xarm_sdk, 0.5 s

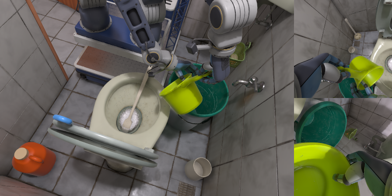R 426 401 546, 43 80 -41, -90 38 -21, 29, tips 13 18 105, 18 60 105, 3 59 105, -10 59 102. L 517 401 707, -27 -32 -91, -45 -79 41, 4, tips 12 -31 104, 17 -47 105, 4 -48 105, -11 -41 103. Camera 900 291 1165, -48 -6 -88, -30 95 10
right.set_servo_cartesian([426.2, 401.3, 545.6, -152.8, 62.7, -88.3])
right.set_gripper_position(309)
right.move_thumb(12.7, 17.8, 104.6)
right.move_index(17.9, 60.2, 105.3)
right.move_middle(3.2, 59.3, 104.9)
right.move_ring(-10.4, 58.7, 102.3)
left.set_servo_cartesian([517.0, 400.7, 706.9, 155.5, 4.0, -31.4])
left.set_gripper_position(39)
left.move_thumb(12.2, -30.8, 104.1)
left.move_index(17.2, -46.6, 105.3)
left.move_middle(4.3, -47.6, 105.5)
left.move_ring(-10.6, -41.4, 102.8)

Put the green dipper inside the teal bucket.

right.set_servo_cartesian([422.2, 393.8, 549.1, -152.8, 62.7, -88.4])
right.set_gripper_position(304)
right.move_thumb(12.6, 18.0, 104.7)
right.move_index(17.8, 60.6, 105.1)
right.move_middle(3.3, 60.2, 104.9)
right.move_ring(-10.5, 59.8, 102.4)
left.set_servo_cartesian([517.1, 400.7, 707.2, 155.5, 4.0, -31.4])
left.set_gripper_position(0)
left.move_thumb(15.6, -60.9, 88.1)
left.move_index(16.6, -27.4, 95.6)
left.move_middle(4.1, -36.0, 99.8)
left.move_ring(-10.4, -40.8, 102.6)
